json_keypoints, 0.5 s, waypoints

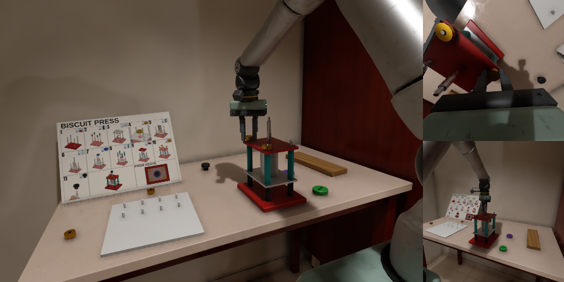R 594 12 194, 0 0 -100, 67 75 0, 26. Base. Camera -114 386 387, 92 -31 -24, -34 -94 -6
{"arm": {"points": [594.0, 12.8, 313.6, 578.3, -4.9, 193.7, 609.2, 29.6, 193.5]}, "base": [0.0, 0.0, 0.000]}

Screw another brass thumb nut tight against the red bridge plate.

{"arm": {"points": [593.7, 12.2, 313.5, 583.6, 14.9, 193.5, 602.9, 9.7, 193.4]}, "base": [0.0, 0.1, 0.000]}
